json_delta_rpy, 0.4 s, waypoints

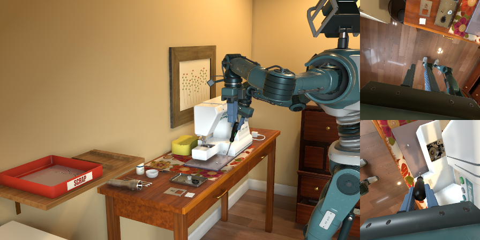R 520 -143 949, 31 -3 -95, 94 -15 31, 25. L 358 328 1095, 1 0 -100, 1 -100 0, 24. Base. Camera -138 1598 1382, 48 -85 -21, -87 -49 -2

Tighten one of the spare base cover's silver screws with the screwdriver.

{"right": {"position": {"x": -0.8, "y": 0.3, "z": 1.8}, "rotation": {"roll": -7.2, "pitch": 3.0, "yaw": 24.8}, "grip": 0.00}, "left": {"position": {"x": 0.1, "y": -0.3, "z": -0.3}, "grip": 0.23}}
